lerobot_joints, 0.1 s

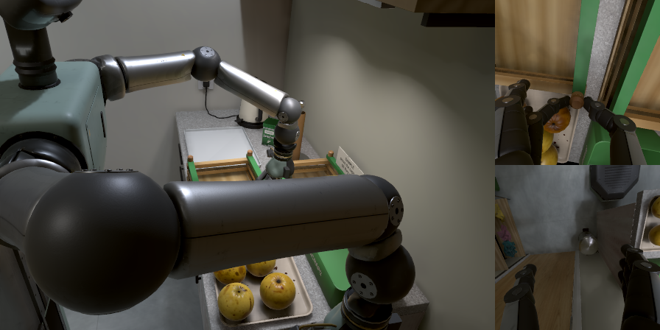R joints -37 126 28 98 -70 25 32, 505 -454 302, 0 0 -100, 0 100 0, 126, tips 0 -75 145, 23 74 147, 0 74 147, -23 74 147. L joints 94 27 -116 69 -70 15 -43, 615 243 122, -7 -1 -100, 99 9 -7, 15, tips 0 16 144, 23 -79 145, 0 -16 146, -23 -80 145. Torso joints 918. Base. Camera 273 -720 863, 21 83 -53, 98 -21 5
{"right_j1.pos": -37.0, "right_j2.pos": 125.9, "right_j3.pos": 27.5, "right_j4.pos": 98.3, "right_j5.pos": -70.5, "right_j6.pos": 25.4, "right_j7.pos": 32.5, "right_grip.pos": 100, "right_thumb_x.pos": 0.0, "right_thumb_y.pos": -75.3, "right_thumb_z.pos": 145.1, "right_index_x.pos": 23.0, "right_index_y.pos": 73.7, "right_index_z.pos": 146.7, "right_middle_x.pos": 0.0, "right_middle_y.pos": 73.7, "right_middle_z.pos": 146.7, "right_ring_x.pos": -23.0, "right_ring_y.pos": 73.7, "right_ring_z.pos": 146.7, "left_j1.pos": 93.6, "left_j2.pos": 27.5, "left_j3.pos": -116.4, "left_j4.pos": 68.6, "left_j5.pos": -70.2, "left_j6.pos": 15.0, "left_j7.pos": -42.9, "left_grip.pos": 12, "left_thumb_x.pos": 0.0, "left_thumb_y.pos": 16.1, "left_thumb_z.pos": 144.1, "left_index_x.pos": 23.0, "left_index_y.pos": -78.7, "left_index_z.pos": 145.0, "left_middle_x.pos": 0.0, "left_middle_y.pos": -16.4, "left_middle_z.pos": 145.7, "left_ring_x.pos": -23.0, "left_ring_y.pos": -79.5, "left_ring_z.pos": 144.7, "t1.pos": 918.0, "forward.pos": 0.0, "left.pos": 0.0, "turn_left.pos": 0.0}

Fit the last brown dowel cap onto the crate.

{"right_j1.pos": -37.0, "right_j2.pos": 125.9, "right_j3.pos": 27.5, "right_j4.pos": 98.3, "right_j5.pos": -70.5, "right_j6.pos": 25.4, "right_j7.pos": 32.5, "right_grip.pos": 100, "right_thumb_x.pos": 0.0, "right_thumb_y.pos": -75.3, "right_thumb_z.pos": 145.1, "right_index_x.pos": 23.0, "right_index_y.pos": 73.7, "right_index_z.pos": 146.7, "right_middle_x.pos": 0.0, "right_middle_y.pos": 73.7, "right_middle_z.pos": 146.7, "right_ring_x.pos": -23.0, "right_ring_y.pos": 73.7, "right_ring_z.pos": 146.7, "left_j1.pos": 93.4, "left_j2.pos": 27.5, "left_j3.pos": -116.4, "left_j4.pos": 68.5, "left_j5.pos": -69.9, "left_j6.pos": 14.9, "left_j7.pos": -43.0, "left_grip.pos": 0, "left_thumb_x.pos": 0.0, "left_thumb_y.pos": -8.4, "left_thumb_z.pos": 131.5, "left_index_x.pos": 23.0, "left_index_y.pos": -78.6, "left_index_z.pos": 145.0, "left_middle_x.pos": 0.0, "left_middle_y.pos": 19.6, "left_middle_z.pos": 124.8, "left_ring_x.pos": -23.0, "left_ring_y.pos": -79.2, "left_ring_z.pos": 144.8, "t1.pos": 918.0, "forward.pos": 0.0, "left.pos": -0.1, "turn_left.pos": 0.0}
